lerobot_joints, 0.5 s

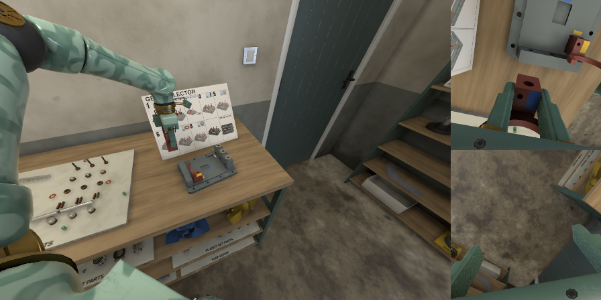R joints 141 32 -119 44 -128 156 122, 514 -362 484, 0 0 -100, 0 100 0, 110. L joints -43 142 18 84 159 -77 172, 486 393 162, -14 -4 -99, -63 -77 12, 28. Torso joints 363. Base. Camera 133 37 527, 70 27 -66, 36 -93 1
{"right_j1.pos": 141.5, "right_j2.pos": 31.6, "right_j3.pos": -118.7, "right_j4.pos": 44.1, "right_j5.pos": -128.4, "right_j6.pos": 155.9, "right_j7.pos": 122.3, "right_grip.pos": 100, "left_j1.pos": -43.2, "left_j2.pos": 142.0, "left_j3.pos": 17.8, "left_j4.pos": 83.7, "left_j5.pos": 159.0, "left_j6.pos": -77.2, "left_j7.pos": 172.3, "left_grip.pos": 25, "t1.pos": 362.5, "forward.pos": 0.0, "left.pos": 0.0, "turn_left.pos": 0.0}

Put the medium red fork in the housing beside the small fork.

{"right_j1.pos": 141.6, "right_j2.pos": 31.6, "right_j3.pos": -118.6, "right_j4.pos": 44.5, "right_j5.pos": -128.4, "right_j6.pos": 156.0, "right_j7.pos": 122.7, "right_grip.pos": 100, "left_j1.pos": -43.1, "left_j2.pos": 141.9, "left_j3.pos": 17.7, "left_j4.pos": 83.7, "left_j5.pos": 159.0, "left_j6.pos": -77.4, "left_j7.pos": 172.2, "left_grip.pos": 16, "t1.pos": 362.6, "forward.pos": 35.3, "left.pos": -96.3, "turn_left.pos": -0.1}
